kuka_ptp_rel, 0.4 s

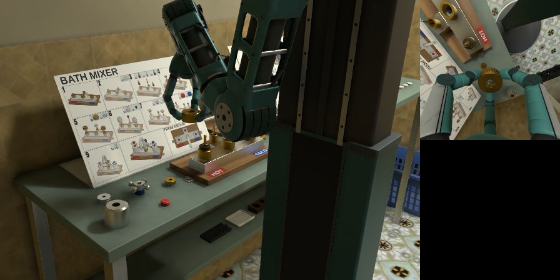R joints 102 8 124 -28 -100 -146, -44 -328 200, 0 0 -100, 86 51 1, 40, tips 0 -28 152, 25 15 152, -25 14 152. Torso joints 805. Base. Camera 620 369 526, -67 -64 -38, -69 72 1

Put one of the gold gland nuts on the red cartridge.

PTP_REL {A1 7.60, A2 3.06, A3 -15.24, A4 0.80, A5 11.61, A6 5.31}
GRIP(25.7)
